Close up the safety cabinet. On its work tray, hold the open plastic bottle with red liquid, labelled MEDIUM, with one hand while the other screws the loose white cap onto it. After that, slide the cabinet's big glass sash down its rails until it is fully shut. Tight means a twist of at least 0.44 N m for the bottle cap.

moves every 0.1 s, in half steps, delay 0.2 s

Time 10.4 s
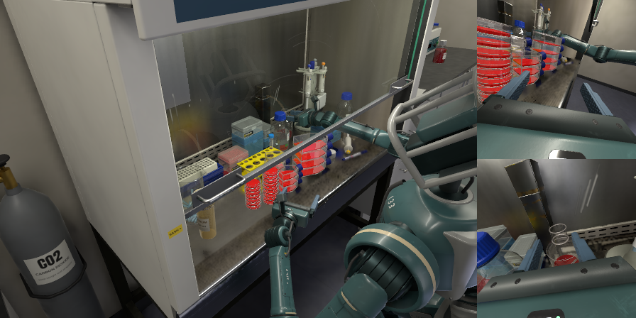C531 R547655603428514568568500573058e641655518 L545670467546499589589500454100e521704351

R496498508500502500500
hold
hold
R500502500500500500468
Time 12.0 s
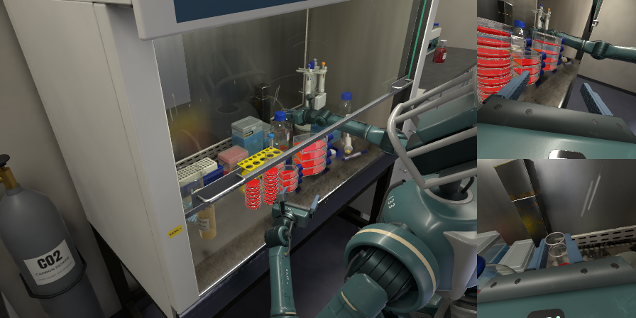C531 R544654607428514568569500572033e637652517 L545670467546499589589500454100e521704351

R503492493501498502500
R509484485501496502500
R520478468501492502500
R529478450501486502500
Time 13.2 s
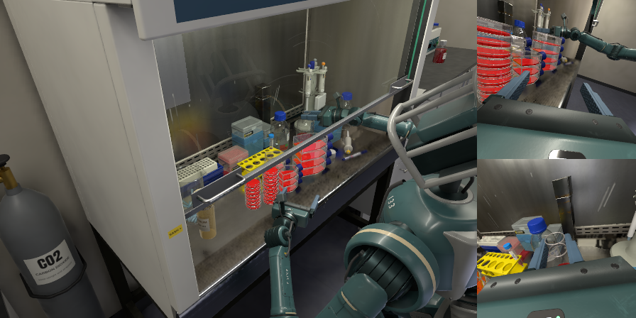C531 R567644571412513546547500588033e681648513 L545670467546499589589500454100e521704352

R583492426
R585494430
R582498425501498502500
R573498418501496502500
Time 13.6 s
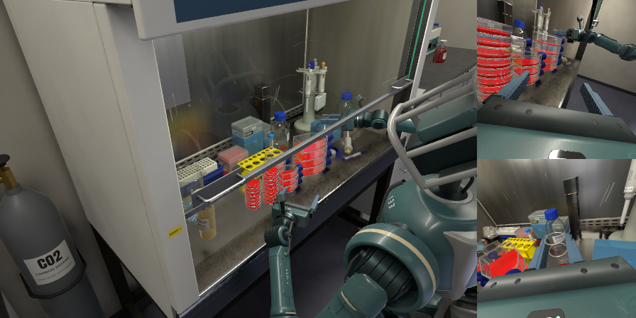C531 R584643555411513543543500590033e701644501 L545670467546499589589500454100e521704352

R548500406500490500500
R519500394500484500500
R482500392500480500500
R454500397500476500500
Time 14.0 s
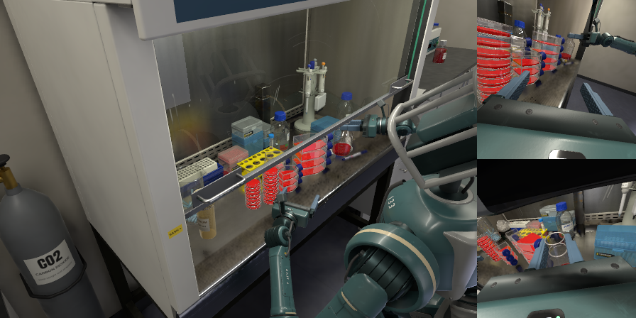C531 R595643538409513538539500592033e713639489 L545670467546499589589500454100e521704352

R432502401498472501500
R424502406499472503500
R420506411500472500500
R418508412500470500500
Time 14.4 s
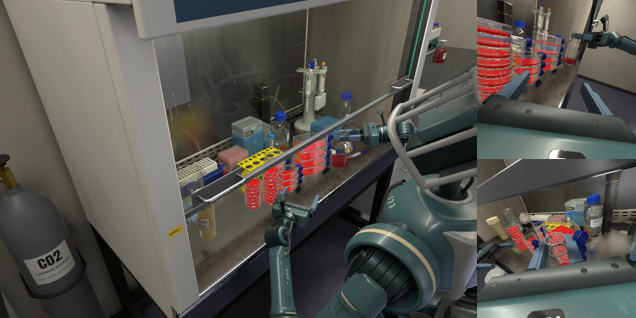C531 R584644517403513521522500598033e712639489 L545670467546499589589500454100e521704352

R421510413500470500500
R422512415500470500500e421520562
R422516415500468500500
R423520416502468499500
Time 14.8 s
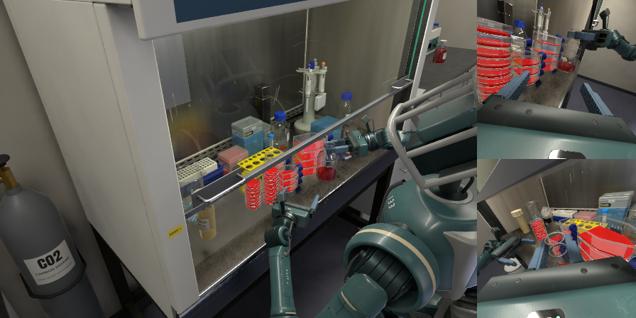C531 R565646496401513497497500600033e694646506 L545670467546499589589500454100e521704351

R428528420500468500500
R438530428500472500500
R458524451500480500500
R479518475500490500500
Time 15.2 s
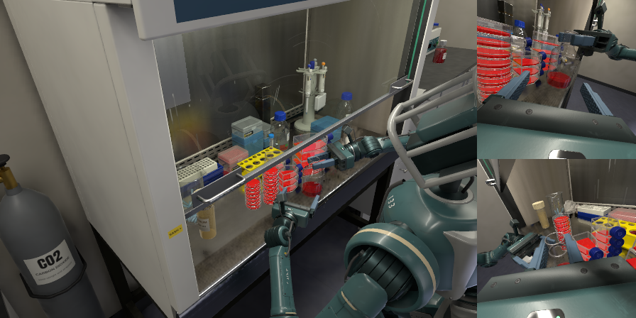C531 R550651479404513475474500597033e674650515 L544670467546499589589500454100e521704351

R492512491
R498508497
hold
R500500500
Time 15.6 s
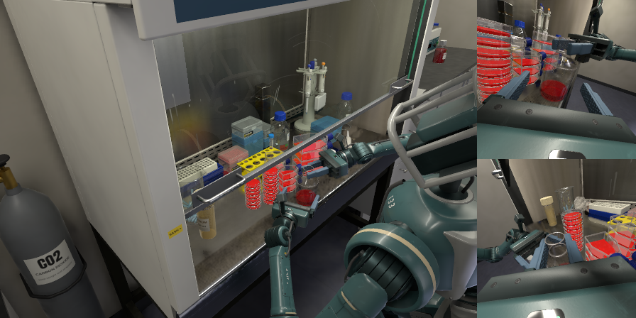C531 R547654475405513470470500595033e670652516 L544670467546499589589500454100e521704351

hold
hold
L504502507
L511504517
